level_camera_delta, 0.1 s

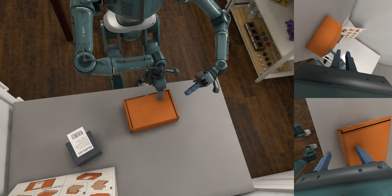R 132 962 438, 9 97 -24, 27 -26 -93, 78. L 273 901 407, -78 15 -60, 9 -93 -35, 17. Base. Camera 1035, 8 92 38, 100 -8 0

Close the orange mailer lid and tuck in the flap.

R498488499501500500499 L500499499496508492500 B500500500
